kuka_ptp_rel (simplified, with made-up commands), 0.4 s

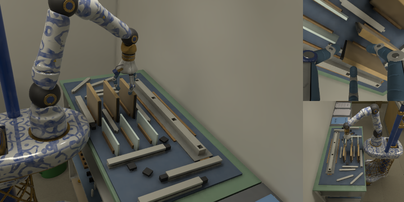R joints -11 10 2 115 0 55 -78, 432 84 190, -1 0 -100, -1 100 0, 60, tips 0 -38 147, 33 19 147, -33 19 147. Torso joints 583. Base. Camera -38 -961 818, 43 74 -51, 88 -46 9

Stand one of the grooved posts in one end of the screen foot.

PTP_REL {A1 -0.02, A2 0.18, A3 0.01, A4 -0.17, A5 -0.02, A6 0.03, A7 0.04}
GRIP(60.4)
SET_base({forward -15.3, left -84.6, turn_left 0.09})
